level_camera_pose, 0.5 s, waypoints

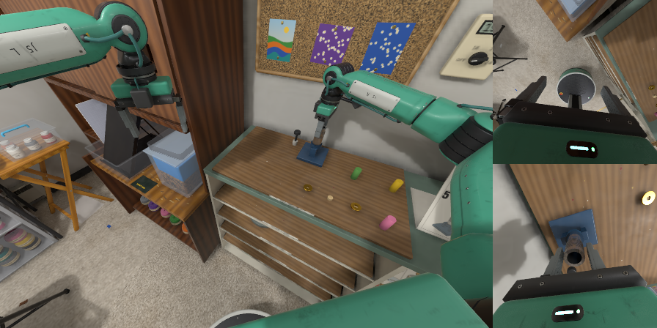R 298 382 610, 1 100 -1, -60 0 -80, 46. L -223 242 395, 0 100 0, 98 0 20, 110. Base. Camera 1380, 0 68 74, 100 0 0
R575596403501600499440500420046 L444560349500600500598500520110 B500500500

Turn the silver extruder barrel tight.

R575596402501600500542500409046
